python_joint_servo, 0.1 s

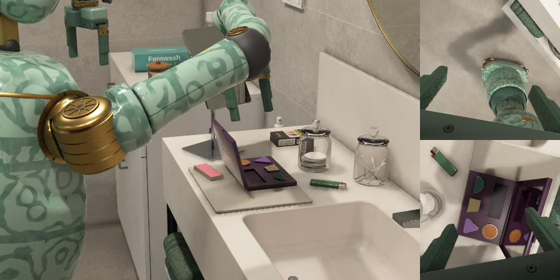R joints 120 18 -100 70 -130 132 95, 581 -162 162, -2 -27 -96, -100 8 -1, 92. L joints 136 50 -97 104 164 -130 103, 452 247 243, 0 0 -100, 0 -100 0, 110. Torso joints 257. Base. Camera -527 -1088 603, 68 65 -33, 69 -73 0
right.servo_j([2.097, 0.312, -1.754, 1.222, -2.263, 2.311, 1.665])
right.gripper.move(0.092)
left.servo_j([2.373, 0.872, -1.700, 1.817, 2.854, -2.265, 1.793])
left.gripper.move(0.110)
torso.move(0.257)
base.move(0.000, 0.000, 0.000)

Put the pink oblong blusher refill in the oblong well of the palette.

right.servo_j([2.169, 0.321, -1.763, 1.415, -2.247, 2.284, 1.525])
